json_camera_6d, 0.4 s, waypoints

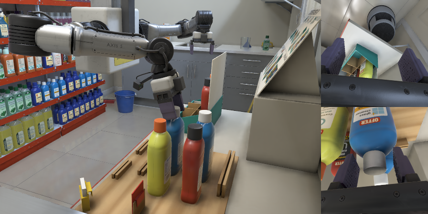R 38 12 782, 26 94 21, 37 -29 88, 60. L 218 -294 1462, -2 95 32, 100 0 6, 94. Camera 461, 2 -95 -32
{"right": {"position": [0.038, 0.012, 0.782], "rotation": [-0.894, 0.150, 0.423, 0.368, -0.294, 0.882], "gripper": 0.060}, "left": {"position": [0.218, -0.294, 1.462], "rotation": [-0.055, -0.325, 0.944, 0.998, -0.002, 0.058], "gripper": 0.094}}

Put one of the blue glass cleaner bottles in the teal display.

{"right": {"position": [0.038, 0.016, 0.783], "rotation": [-0.893, 0.152, 0.423, 0.368, -0.294, 0.882], "gripper": 0.020}, "left": {"position": [0.218, -0.294, 1.462], "rotation": [-0.055, -0.325, 0.944, 0.998, -0.002, 0.058], "gripper": 0.094}}
